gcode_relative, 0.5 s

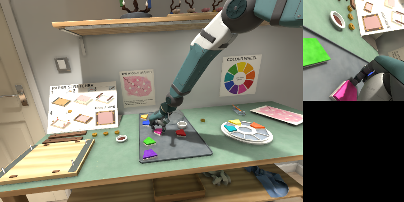R 747 34 23, 10 -24 -97, 93 37 0, 25, tips 15 19 124, 16 74 125, 6 44 67. Base. Camera 212 423 406, 79 -53 -31, -57 -82 -6

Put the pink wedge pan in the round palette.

G91 G1 X-11.1 Y-11.2 Z36.9 A0.0 B0.0 C-0.6 S10.3
